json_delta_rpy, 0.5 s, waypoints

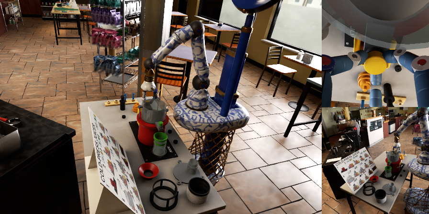R 402 -39 200, 0 1 -100, 94 -35 0, 24, tips 0 -20 144, 17 10 145, -17 11 145. Base. Camera 803 1135 878, -34 -80 -50, -94 34 9

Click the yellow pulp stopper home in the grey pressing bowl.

{"arm": {"position": {"x": -0.8, "y": 0.3, "z": 1.8}, "rotation": {"roll": 0.2, "pitch": 0.3, "yaw": 0.3}, "grip": 0.27, "thumb": {"thumb_x": 0.0, "thumb_y": 38.7, "thumb_z": -28.7}, "index": {"index_x": -44.9, "index_y": -25.2, "index_z": -48.0}, "middle": {"middle_x": 44.4, "middle_y": -27.0, "middle_z": -47.6}}, "base": {"forward": 0.0, "left": -0.1, "turn_left": 0.0}}
